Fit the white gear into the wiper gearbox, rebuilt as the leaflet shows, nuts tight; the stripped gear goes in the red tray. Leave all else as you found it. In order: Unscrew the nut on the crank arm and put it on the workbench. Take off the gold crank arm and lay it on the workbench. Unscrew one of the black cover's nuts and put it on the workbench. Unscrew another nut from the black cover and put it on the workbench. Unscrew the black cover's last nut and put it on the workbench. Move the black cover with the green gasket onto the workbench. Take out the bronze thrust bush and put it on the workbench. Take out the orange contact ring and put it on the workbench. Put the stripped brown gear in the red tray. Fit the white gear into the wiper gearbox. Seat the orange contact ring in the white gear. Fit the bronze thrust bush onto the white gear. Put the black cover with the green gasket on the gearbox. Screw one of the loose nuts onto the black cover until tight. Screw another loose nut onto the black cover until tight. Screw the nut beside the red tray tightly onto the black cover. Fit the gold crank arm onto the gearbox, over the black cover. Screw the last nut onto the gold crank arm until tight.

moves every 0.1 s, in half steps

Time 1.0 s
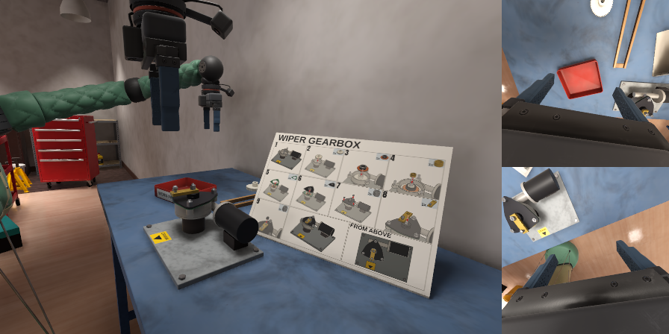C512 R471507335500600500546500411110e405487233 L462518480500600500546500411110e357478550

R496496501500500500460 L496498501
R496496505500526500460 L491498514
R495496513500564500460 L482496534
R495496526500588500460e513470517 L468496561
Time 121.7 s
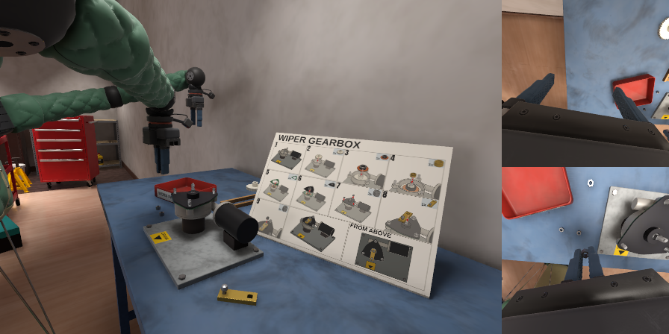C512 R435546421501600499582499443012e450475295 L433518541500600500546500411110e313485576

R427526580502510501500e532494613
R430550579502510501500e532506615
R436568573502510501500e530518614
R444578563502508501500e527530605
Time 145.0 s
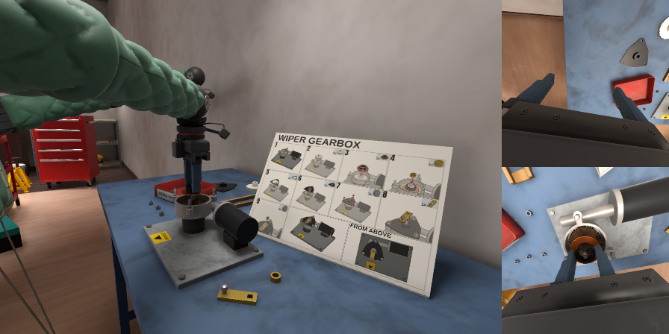C512 R465549397500600500559500420035e441484273 L433518541500600500546500411110e313485576

R498442499e500476513
R504432495500502500500e497476508
R510424484500504500500
R526430467500506500500
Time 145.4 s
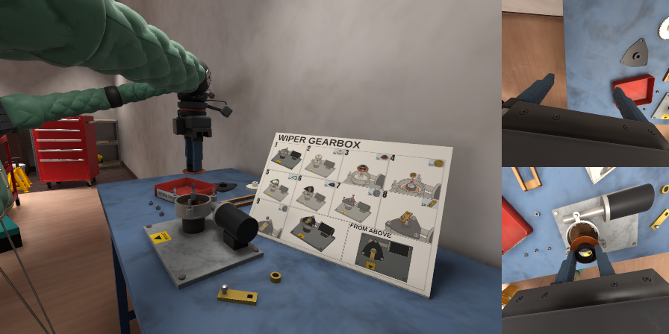C512 R466536396500600500558500419035e439478271 L433518541500600500546500411110e313485576

R541452449500506500500
R556472433500508500500e484510473
R561490424498508499500e483516469
R563496423498508499500e485518471
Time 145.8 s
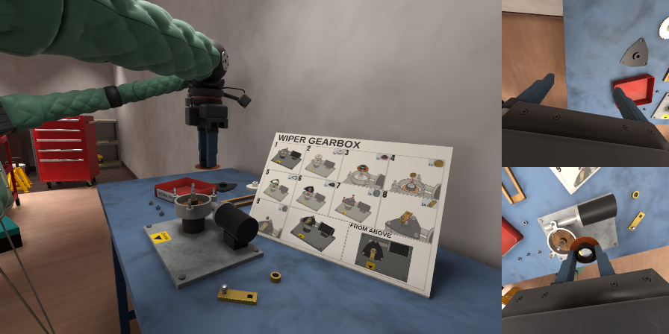C512 R479530380500600500553500415035e434481263 L433518541500600500546500411110e313485576

R565498423500508500500e486520474
R563498425501506498500e487522476
R563500423499506497500e488520479
R563518425498508499500e493520485
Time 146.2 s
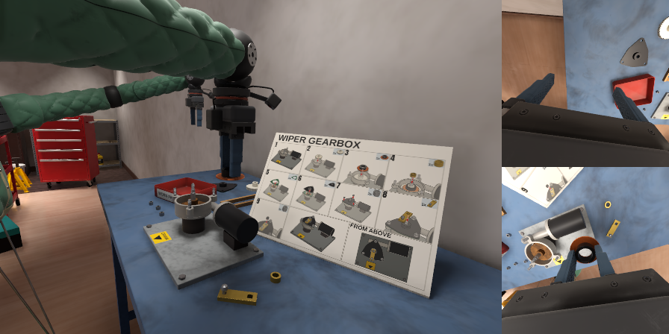C512 R492531365500600500549500413035e429486255 L433518541500600500546500411110e313485576

R565542425498508499500e496524488
R565564423500508500500e496528488
R563574425501508498500
R563576425499508497500
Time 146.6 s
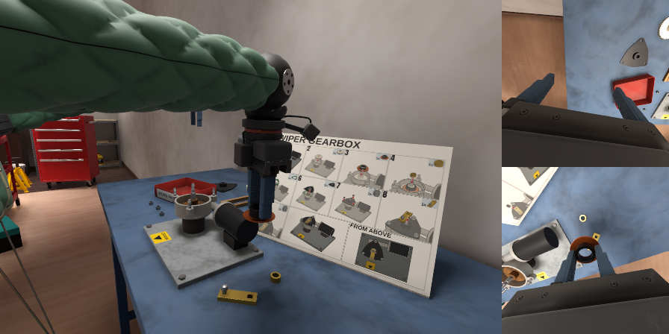C512 R508546346500600500543501410035e426492250 L434518541500600500546500411110e313485576

R559576428499508497500
R552576438499508497500
R541578449500506500500e513516511
R525578471500504500500e514510514
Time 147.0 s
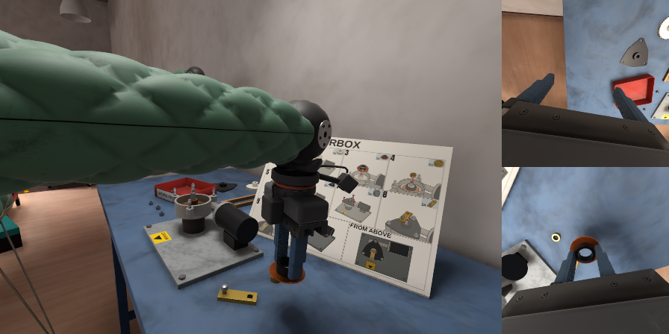C512 R519561334499600500539500408035e425498248 L433518541500600500546500411110e313485576

R511576487499504497500e517512517
R501564498
R497546501
R496532501
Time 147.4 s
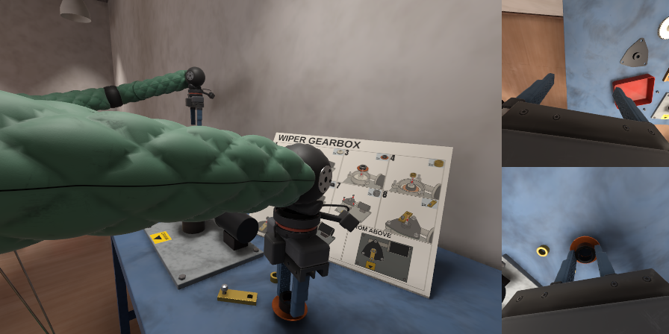C512 R520577332500600500537500407035e426501248 L433518541500600500546500411110e313485576

R497516501
R497506501
R497500501500500500514
hold
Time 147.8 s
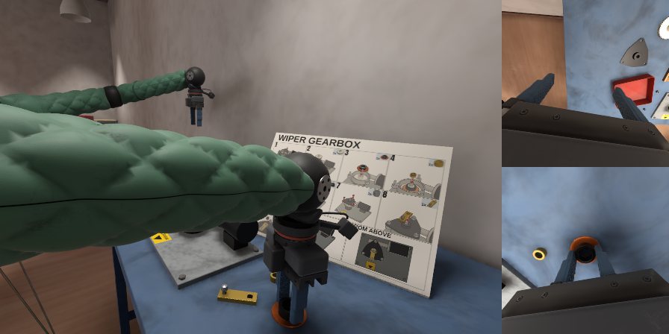C512 R520579332500600500537500407035e426502249 L433518541500600500546500411110e313485576

R497496501
hold
hold
hold
R497474501
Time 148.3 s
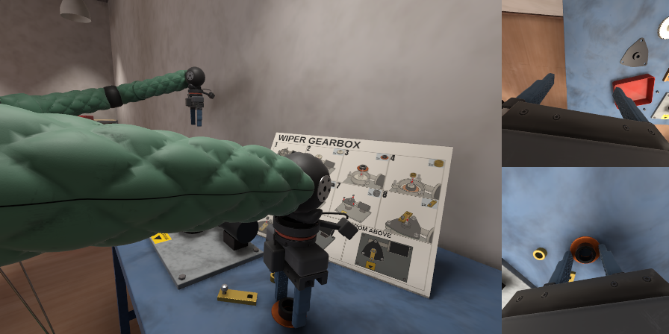C512 R520579332500600500537500407049e426502249 L433518541500600500546500411110e313485576

R494450504500500500490
R481432517500496500500
R467422533500494500500e507476511
R454414554500492500500
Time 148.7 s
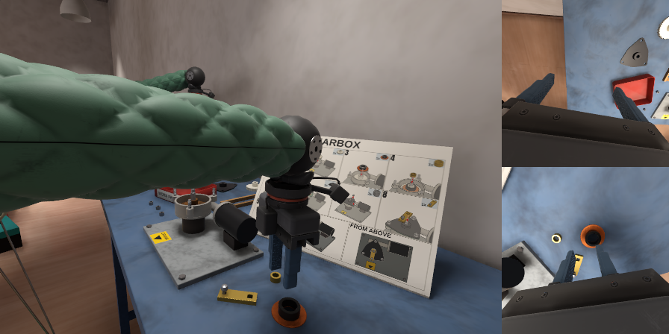C512 R516564337500600500540500408039e425499248 L433518541500600500546500411110e313485576

R441414566500492500500
R434416574500492500500
R432416578500492500500e520464528
R432416578499492502500
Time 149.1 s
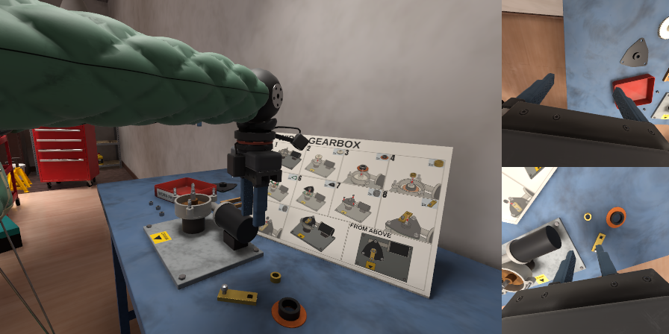C512 R502546353501600500546499411039e426493250 L433518541500600500546500411110e313485576

R430414579499492502500
R429414581500494500500
R430420577502494501500e525458543
R428432578501492503500e528456548
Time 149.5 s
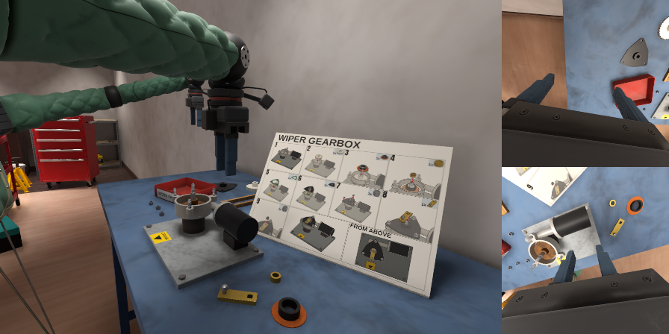C512 R487529370501600500550500413039e430485256 L433518541500600500546500411110e313485576

R430450577499492502500e530462553
R432474578500492500500e531468556
R430492579500492500500e533476556
R436504573501492503500e531478556
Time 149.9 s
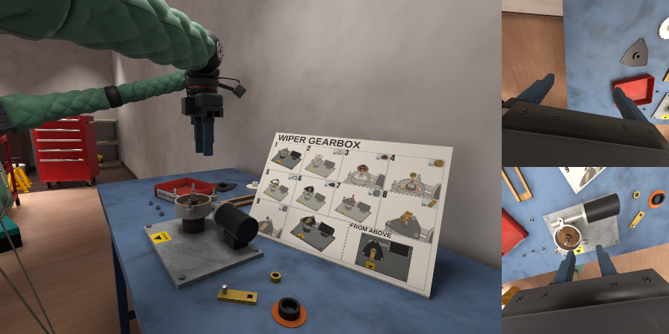C512 R473525387501600499555499417039e435478265 L433518541500600500546500411110e313485576

R441514566501492503500
R455536550500494500500
R470560530500494500500
R485576514e519520519
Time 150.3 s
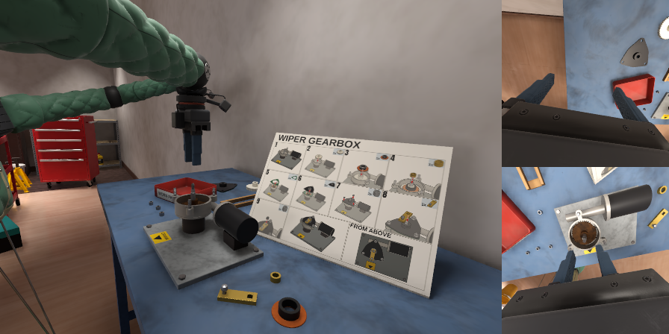C512 R465535397500600499559499420039e439477273 L433518541500600500546500411110e313485576

R495580502
R498576499
R498576499
R498566499e514524514
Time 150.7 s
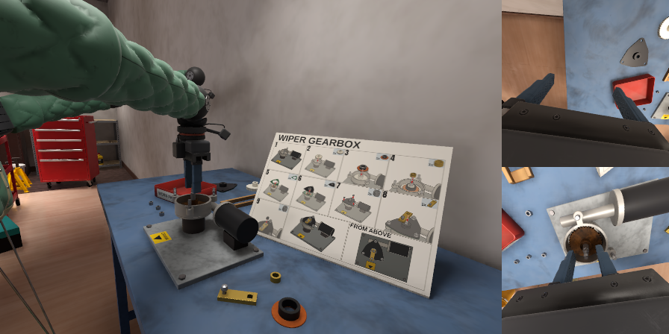C512 R465552397500600500559500420039e442483273 L433518541500600500546500411110e313485576

R498554499e511514510
R496536499e511514512
R496518499
R498506499
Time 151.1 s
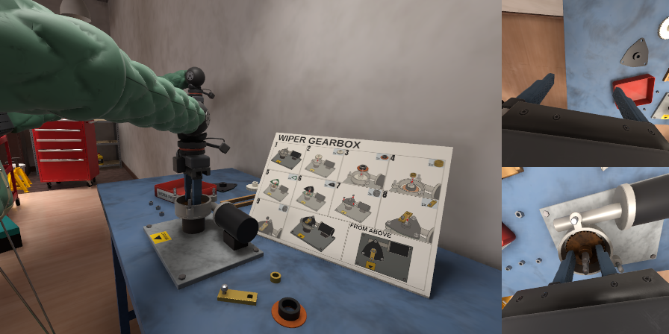C512 R465560397500600500559500420039e443486274 L433518541500600500546500411110e313485576

R498502499501500498476
hold
R497498501500500500500
R497496501
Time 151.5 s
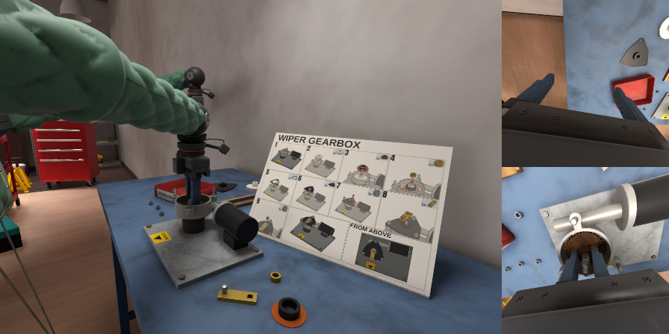C512 R465560397500600500559500420023e443486274 L433518541500600500546500411110e313485576

hold
hold
R498478499
R498460499
R497450501
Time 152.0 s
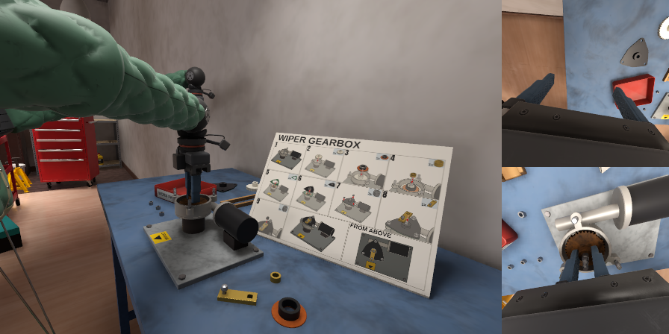C512 R465558397500600500559500420023e442485273 L433518541500600500546500411110e313485576

R496446501e501480509
R498444499e500478511
R498446499e501484509
R497444501e502484511
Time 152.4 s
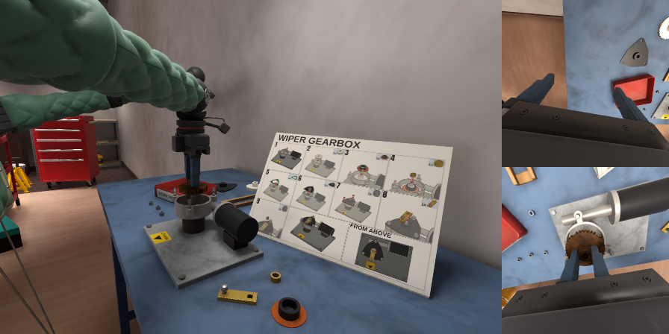C512 R465545397500600500559500420023e441481273 L433518541500600500546500411110e313485576

R497442503e502482511
R495456509e506482519
R491474520
R483488541
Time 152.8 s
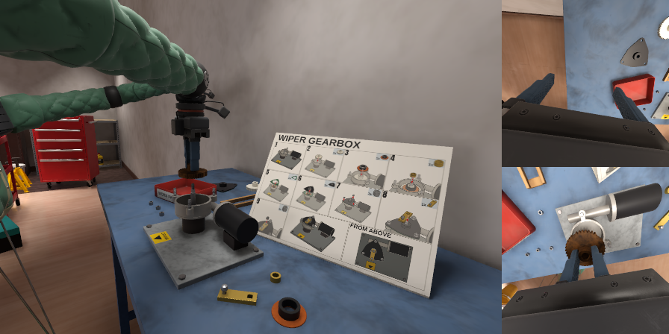C512 R464537399500600500559500420023e441477275 L433518541500600500546500411110e313485576

R476494563
R469496582e536478585
R466496590e535474593
R463496593e533476599
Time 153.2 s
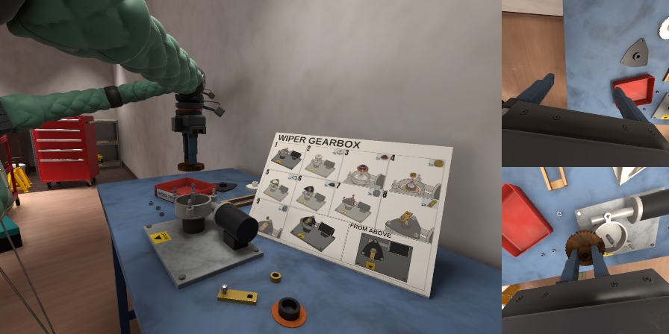C512 R459536416500600499559499420023e447472290 L433518541500600500546500411110e313485576

R464498591e531482600
R463506593e529488604
R465516594e529496605
R466540592e528508607
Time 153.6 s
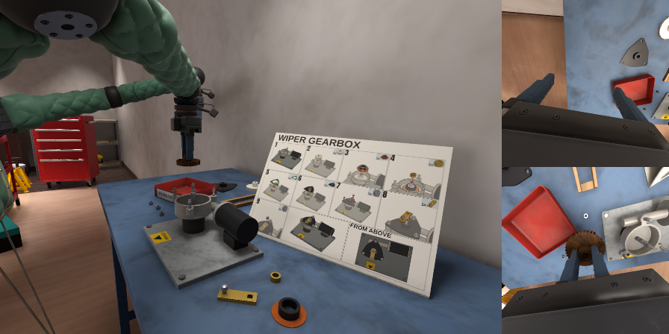C512 R451538436500600499559499419023e452468311 L433518541500600500546500411110e313485576

R466560590e527520609
R466570590e525528609
R465574587e522536612
R470566579e517538601
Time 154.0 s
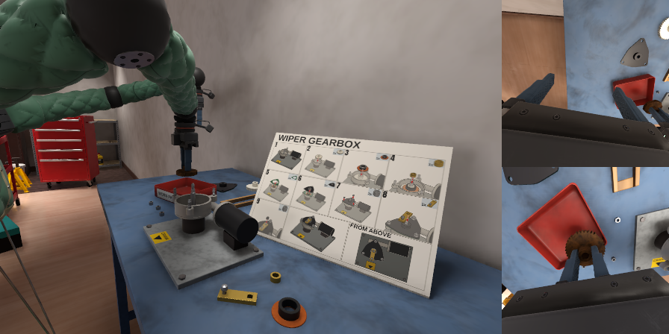C512 R444553457500600499559499419023e457471334 L433518542500600500546500411110e313485576

R475554565e512536587
R483534541e507526560
R489520519e504520535
R496506505e503516520
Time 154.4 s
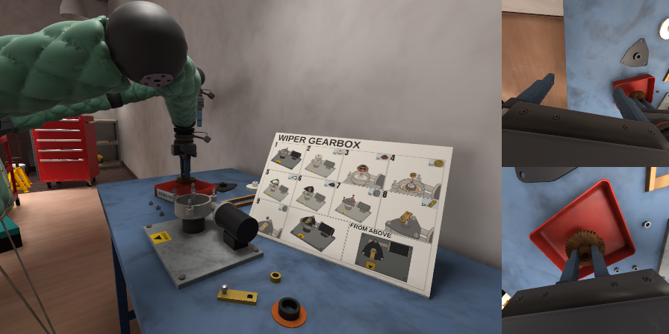C512 R440562467500600499559499420023e458475346 L433518542500600500546500411110e313485576

Re503512510
hold
hold
hold
hold
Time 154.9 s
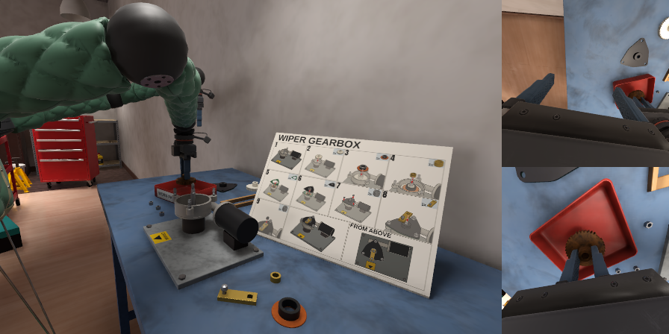C512 R440563468500600500559500420023e459475346 L433518542500600500546500411110e313485576

hold
R502498494
hold
hold
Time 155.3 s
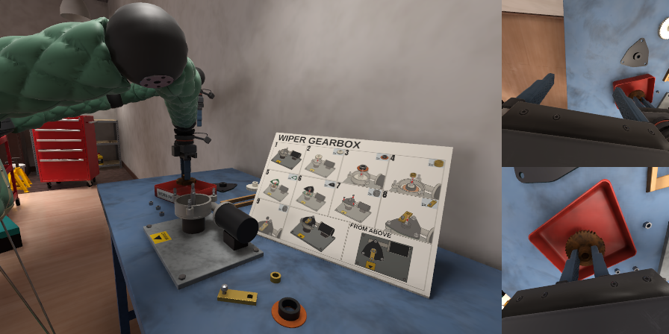C512 R441563467500600500559500420023e459476346 L433518541500600500546500411110e313485576

hold
R499516497
R499538497
R499550497
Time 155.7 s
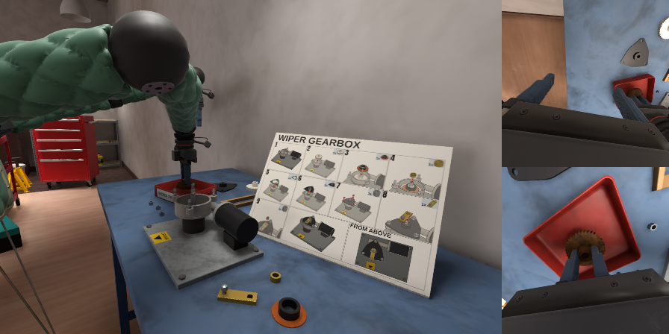C512 R440569467500600500559499420023e459478347 L433518542500600500546500411110e313485576

R499548497e507530517
R499532497
R499516497
R497506497
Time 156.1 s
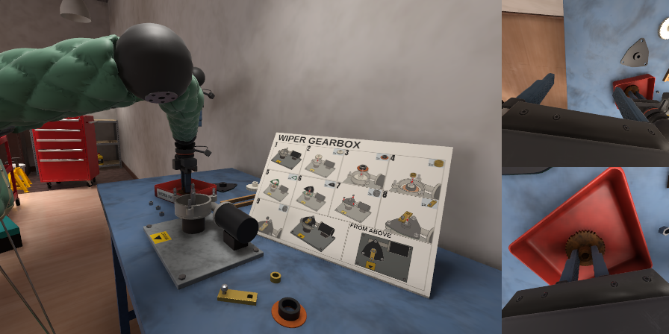C512 R441575467500600500559500420023e460481348 L433518542500600500546500411110e313485576

R497502497500500500515
hold
R501498498
hold
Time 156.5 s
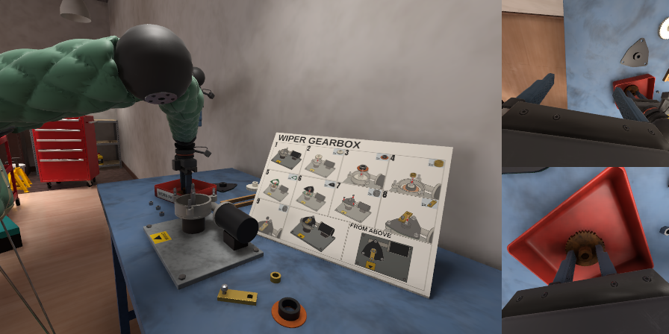C512 R441576467500600500559499420038e460482348 L433518542500600500546500411110e313485576

hold
hold
R499476497
R499454497
R501440498
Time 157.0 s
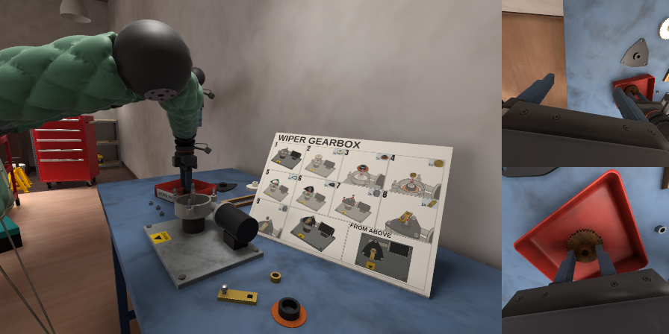C512 R441571467500600500559499420038e460480347 L433518542500600500546500411110e313485576

R506440502
R526454511e497488509
R550472522
R575488535
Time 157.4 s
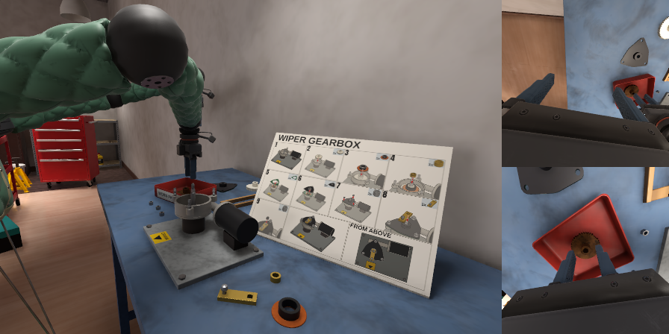C512 R446562470500600500559500420038e459476348 L433518541500600500546500411110e313485576

R591500543
R597520545e505538553
R599534545e504544561
R600534546e502548566
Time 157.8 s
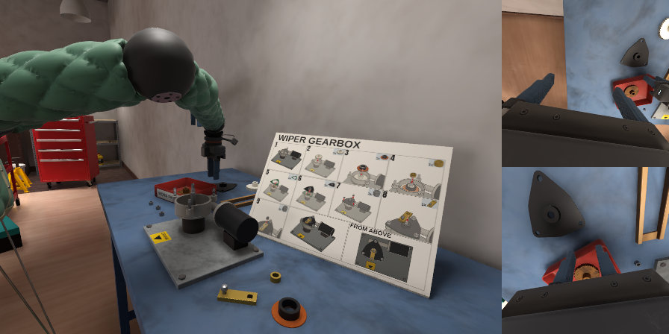C512 R467566480499600499559500420038e459482357 L433518542500600500546500411110e313485576

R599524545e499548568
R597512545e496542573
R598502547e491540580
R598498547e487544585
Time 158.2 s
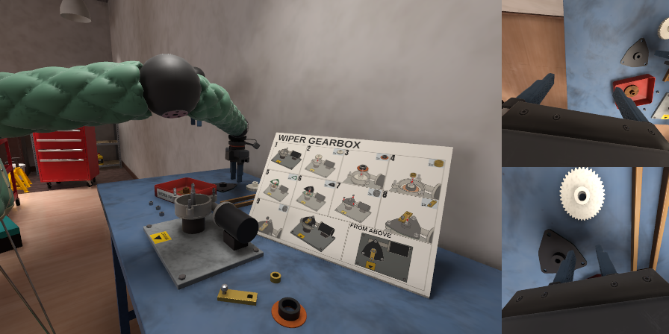C512 R489570491499600499559500420038e459489370 L433518542500600500546500411110e313485576

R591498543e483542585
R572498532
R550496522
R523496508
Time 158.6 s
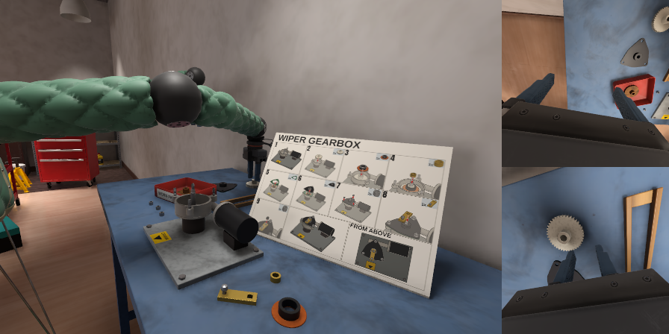C512 R505570498499600499559500420038e456494382 L433518542500600500546500411110e313485576

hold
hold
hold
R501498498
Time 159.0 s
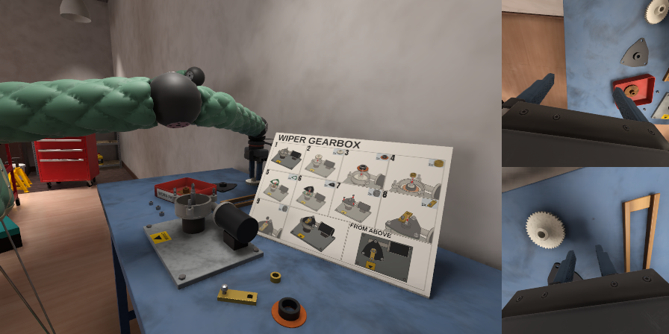C512 R506570499500600499559499420038e456494382 L433518541500600500546500411110e313485576

hold
R499496502
R496486518
R495480538
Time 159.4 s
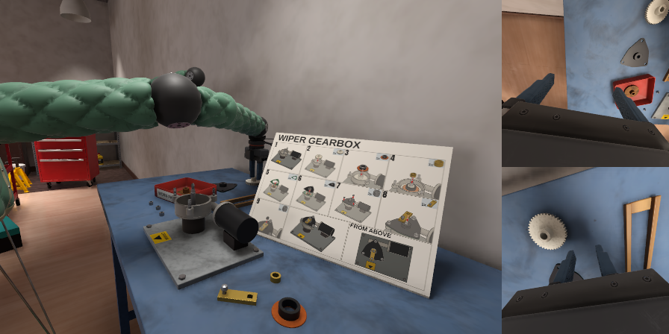C512 R506569501500600500559500420038e455494385 L433518542500600500546500411110e313485576

R492494565
R490510581
R491510573
R494502553
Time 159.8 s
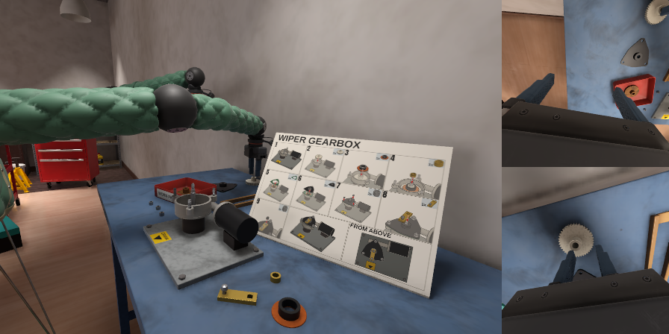C512 R505570515500600499559499420038e448499402 L433518542500600500546500411110e313485576

R497496520
R497494503
hold
hold
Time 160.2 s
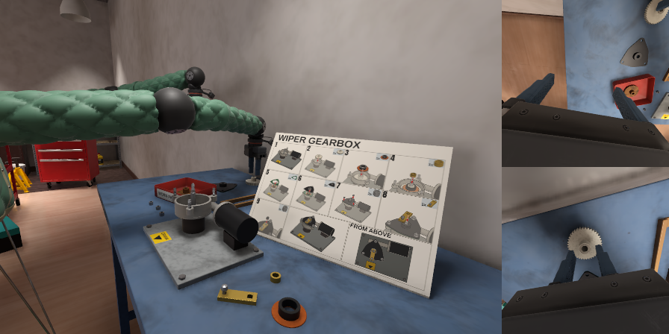C512 R505570519500600499559499420038e447499406 L433518541500600500546500411110e313485576

R496516499
R497532497
R498532495
R499518496
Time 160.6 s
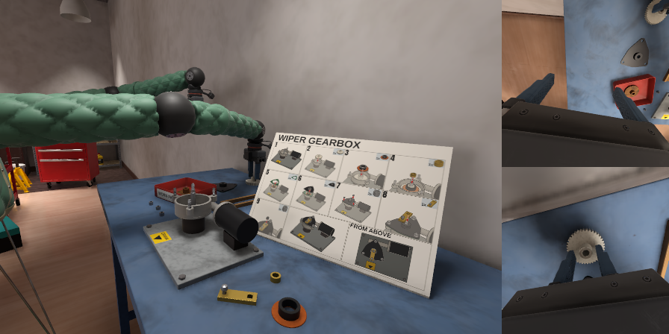C512 R504574520500600499559499420038e447502406 L433518542500600500546500411110e313485576

R497508497
hold
hold
R499496496502500501477
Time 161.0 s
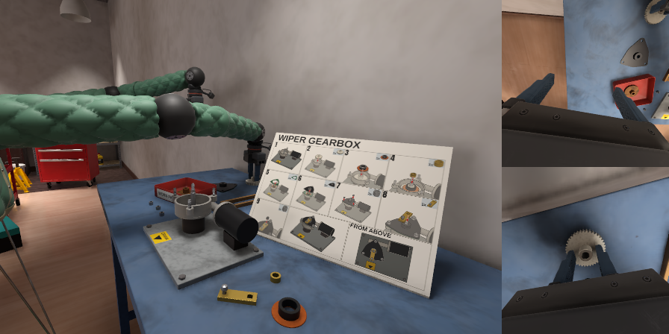C512 R504576520500600499559499420038e447503406 L433518541500600500546500411110e313485576

hold
R499498496500500500500
hold
hold
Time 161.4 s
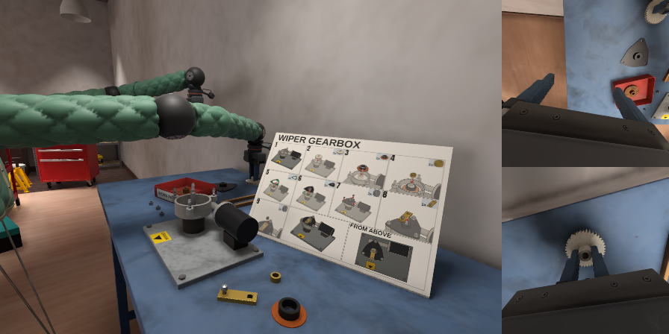C512 R504576520500600500559500420023e447503406 L433518541500600500546500411110e313485576

hold
R498478495500500500490
R496456492
R493432478
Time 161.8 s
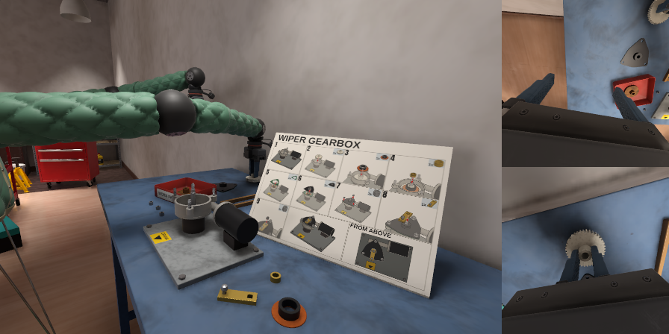C512 R504571519500600500559500420023e447501405 L433518542500600500546500411110e313485576

R487422459e508464477
R481412434
R472416416
R471418407
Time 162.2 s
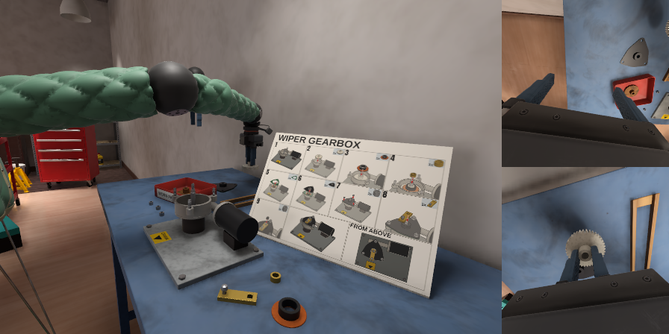C512 R499554505501600500559500420023e453487388 L433518541500600500546500411110e313485576

R471416403
R470420405
R468426404e510464419
R468444404e507470420
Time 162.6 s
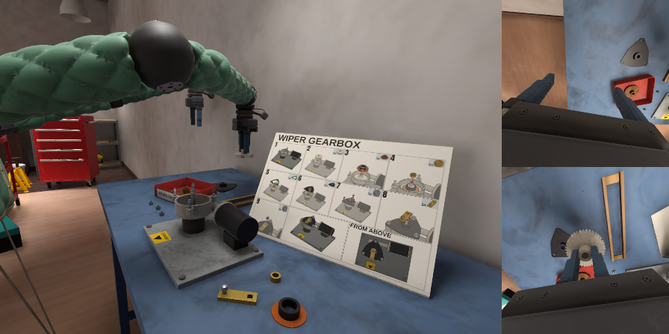C512 R493538484501600500559500420023e457475364 L433518542500600500546500411110e313485576

R469464402e506482417
R471482403
R471492403
R470498405
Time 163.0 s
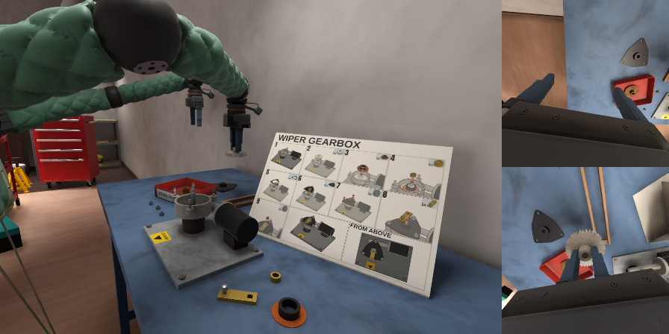C512 R486535464500600500559500420023e457471342 L433518541500600500546500411110e313485576

R468498404
R469496402e496504420
R469496400e493504419
R468498404e490508420
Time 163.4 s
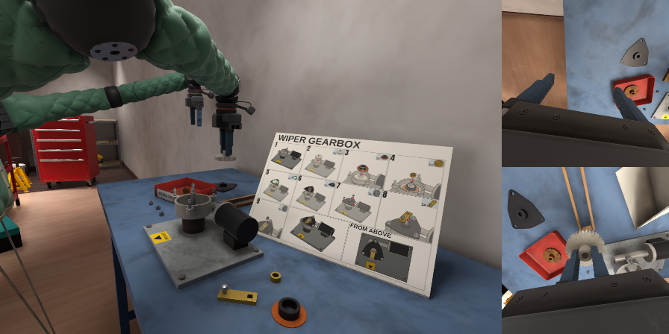C512 R481535446500600500559500420023e455470321 L433518541500600500546500411110e313485576

R469498402
R469498402
R471498403
R469498402e478516418
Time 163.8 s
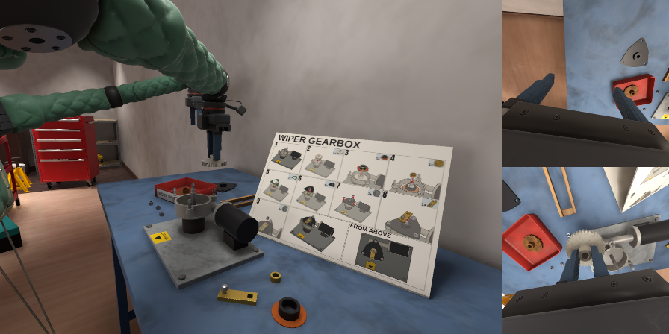C512 R474535425500600500559500420023e451473300 L433518541500600500546500411110e313485576

R469496402e474514419
R468496404e473520420
R471502409e473524427
R475514426
